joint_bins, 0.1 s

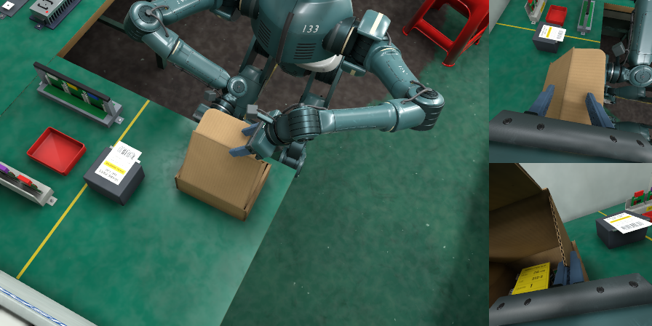R joints 104 23 -120 124 -164 94 124, 515 -78 108, 97 -6 -25, -8 -99 -7, 2. L joints 118 35 -100 87 -47 65 -44, 502 44 242, 8 -61 -79, -99 0 -10, 60. Torso joints 265. Base. Camera 979 218 1173, -42 -14 -90, -45 89 7

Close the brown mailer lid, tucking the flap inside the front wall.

128 128 128 128 128 128 128 0 126 129 127 131 126 125 128 138 128 128 128 128
